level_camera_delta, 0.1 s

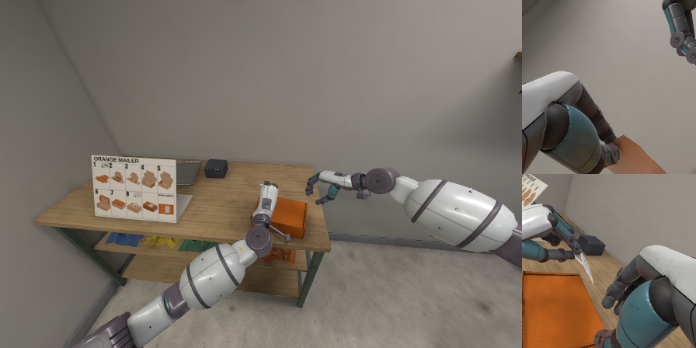R 224 516 531, -36 93 10, -57 -30 77, 31, tips 21 32 153, 30 84 154, 6 84 155. L 37 512 578, 2 40 92, -13 91 -39, 0, tips 22 -47 152, 26 -64 155, 9 -56 78. Base. Head 5 37. Camera 1534, 0 60 80, 100 0 0

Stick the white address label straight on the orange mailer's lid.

R500500500500500500499t500500500m500500500 L536503462501503501500t503495499i501505498m500500500 B500500500
